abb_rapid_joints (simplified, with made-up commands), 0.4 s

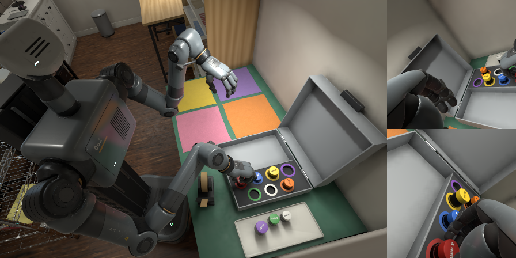R joints 26 13 -47 103 -3 -87 40, 548 -7 834, 4 -17 -99, 98 20 0, 26, tips 16 26 123, 25 68 124, 6 69 125, -14 43 57. L joints 19 17 16 144 41 -115 0, 461 257 1059, 16 -7 -98, -89 42 -17, 48, tips 16 -15 123, 26 -79 125, 6 -80 125, -15 -79 121. Torso joints 621. Base. Camera 495 -309 1599, -18 57 -80, 98 13 -13
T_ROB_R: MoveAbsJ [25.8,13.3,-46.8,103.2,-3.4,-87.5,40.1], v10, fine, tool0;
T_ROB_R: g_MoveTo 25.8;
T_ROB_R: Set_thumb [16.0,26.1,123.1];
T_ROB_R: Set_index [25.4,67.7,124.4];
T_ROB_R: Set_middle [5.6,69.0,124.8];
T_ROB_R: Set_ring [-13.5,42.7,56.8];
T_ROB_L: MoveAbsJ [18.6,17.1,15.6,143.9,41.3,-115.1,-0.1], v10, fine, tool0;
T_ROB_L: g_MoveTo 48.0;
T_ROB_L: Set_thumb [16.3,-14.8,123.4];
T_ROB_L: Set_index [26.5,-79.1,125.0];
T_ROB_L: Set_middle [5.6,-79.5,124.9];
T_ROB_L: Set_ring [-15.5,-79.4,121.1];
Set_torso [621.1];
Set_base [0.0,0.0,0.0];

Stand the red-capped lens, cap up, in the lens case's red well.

T_ROB_R: MoveAbsJ [25.5,13.3,-47.2,102.3,-3.6,-86.3,40.4], v20, fine, tool0;
T_ROB_R: g_MoveTo 10.9;
T_ROB_R: Set_thumb [16.9,36.7,120.5];
T_ROB_R: Set_index [25.5,62.6,123.3];
T_ROB_R: Set_middle [5.6,63.3,123.2];
T_ROB_R: Set_ring [-13.5,42.8,56.8];
T_ROB_L: MoveAbsJ [18.7,17.1,15.6,143.8,41.3,-115.0,-0.2], v10, fine, tool0;
T_ROB_L: g_MoveTo 48.4;
T_ROB_L: Set_thumb [16.3,-14.6,123.4];
T_ROB_L: Set_index [26.2,-78.6,125.0];
T_ROB_L: Set_middle [5.6,-78.9,124.9];
T_ROB_L: Set_ring [-15.3,-78.8,121.1];
